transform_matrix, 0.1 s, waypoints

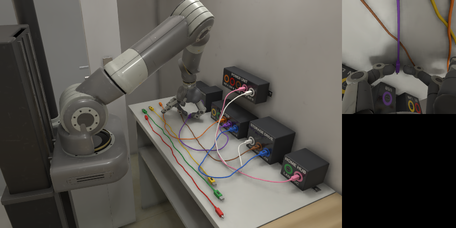R 508 418 13, 9 18 -98, -78 62 5, 18, tips 0 -22 158, 30 125 157, 0 20 160, -30 124 157. Camera 123 -699 648, 22 85 -47, 97 -25 0
matrix: -0.620 -0.779 0.088 0.508 -0.759 0.625 0.183 0.418 -0.197 0.046 -0.979 0.013; gripper: 0.018; thumb: 0.000 -0.022 0.158; index: 0.030 0.125 0.157; middle: 0.000 0.020 0.160; ring: -0.030 0.124 0.157

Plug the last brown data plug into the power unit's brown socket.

matrix: -0.617 -0.782 0.089 0.508 -0.762 0.622 0.183 0.418 -0.198 0.045 -0.979 0.014; gripper: 0.013; thumb: 0.000 -0.018 0.158; index: 0.030 0.125 0.156; middle: 0.000 0.016 0.160; ring: -0.030 0.125 0.157
